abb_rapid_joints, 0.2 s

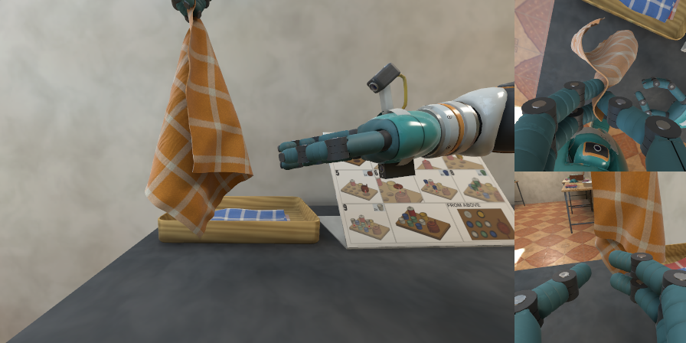R joints 62 81 -46 130 152 -20 16, 412 -45 1002, 13 98 -17, 99 -14 0, 16, tips 0 -17 145, 12 16 147, -12 16 147. L joints 161 54 -102 79 -44 102 -17, 455 91 1215, 0 0 -100, 30 -95 0, 0, tips 0 4 146, 12 -5 148, -12 -5 146. Torso joints 410. Base. Head 0 6. Camera 192 0 1003, 99 0 -10, 0 -100 0
T_ROB_R: MoveAbsJ [62.0,81.3,-46.0,129.9,151.8,-19.7,15.7], vmax, fine, tool0;
T_ROB_R: g_MoveTo 15.8;
T_ROB_R: Set_thumb [0.0,-16.8,145.4];
T_ROB_R: Set_index [11.5,15.7,146.5];
T_ROB_R: Set_middle [-11.5,16.4,146.9];
T_ROB_L: MoveAbsJ [161.2,54.0,-102.0,78.8,-44.4,101.6,-16.8], vmax, fine, tool0;
T_ROB_L: g_MoveTo 0.0;
T_ROB_L: Set_thumb [0.0,4.3,146.1];
T_ROB_L: Set_index [11.5,-4.8,148.2];
T_ROB_L: Set_middle [-11.5,-4.6,146.3];
Set_torso [410.3];
Set_base [0.0,0.0,0.0];
Set_head [0.0,5.7];

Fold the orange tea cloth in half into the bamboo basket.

T_ROB_R: MoveAbsJ [60.9,80.6,-44.3,129.4,149.7,-20.5,17.6], vmax, fine, tool0;
T_ROB_R: g_MoveTo 15.4;
T_ROB_R: Set_thumb [0.0,-16.7,145.6];
T_ROB_R: Set_index [11.5,16.3,147.0];
T_ROB_R: Set_middle [-11.5,16.3,147.0];
T_ROB_L: MoveAbsJ [161.0,54.4,-101.2,79.1,-44.8,102.0,-19.7], vmax, fine, tool0;
T_ROB_L: Set_thumb [0.0,-8.4,139.8];
T_ROB_L: Set_index [11.5,7.3,142.3];
T_ROB_L: Set_middle [-11.5,3.3,142.4];
Set_base [0.0,0.2,0.0];
